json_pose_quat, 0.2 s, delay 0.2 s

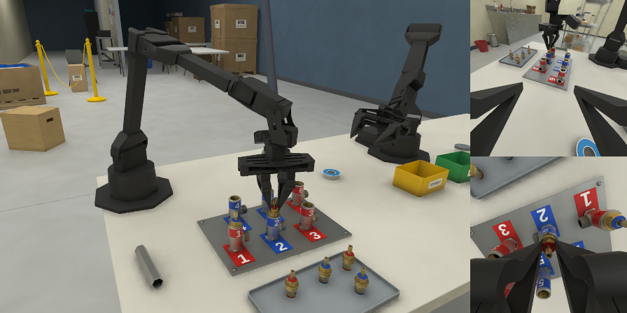R 383 -194 93, 0 0 -100, -17 -99 0, 16. L 251 132 159, 34 -86 -37, -92 -39 6, 66. Camera 918 -468 440, -88 30 -37, 33 95 0
{"right": {"position": [0.383, -0.194, 0.093], "rotation": [0.001, 0.996, -0.084, 0.000], "gripper": 0.016}, "left": {"position": [0.251, 0.132, 0.159], "rotation": [0.329, 0.699, -0.445, 0.454], "gripper": 0.066}}

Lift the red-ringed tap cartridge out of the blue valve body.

{"right": {"position": [0.382, -0.194, 0.095], "rotation": [0.001, 0.997, -0.080, -0.001], "gripper": 0.011}, "left": {"rotation": [0.330, 0.699, -0.444, 0.453]}}
